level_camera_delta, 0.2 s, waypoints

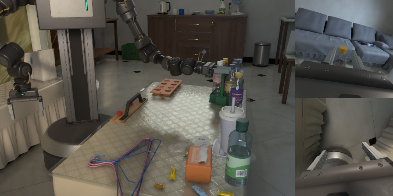R -542 484 1134, 0 100 0, -97 0 -24, 110. L 407 346 1370, 90 0 -43, -43 0 -90, 46. Base. Camera 584, 0 34 94, 100 1 0

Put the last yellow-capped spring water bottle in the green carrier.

R500500500 L511503495500500500500 B500500499
